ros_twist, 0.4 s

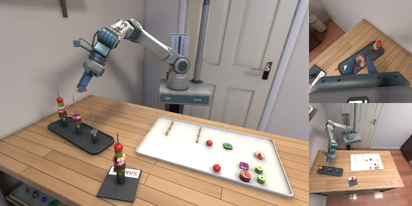R 612 -424 219, 29 -49 -82, -86 -51 0, 33. Camera 1259 -88 471, -90 -5 -42, -7 100 3

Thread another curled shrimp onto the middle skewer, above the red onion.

twist: {linear: {x: 0.021, y: -0.036, z: -0.002}, angular: {x: 0.00, y: 0.00, z: 0.00}}
gripper: {position: 0.032}
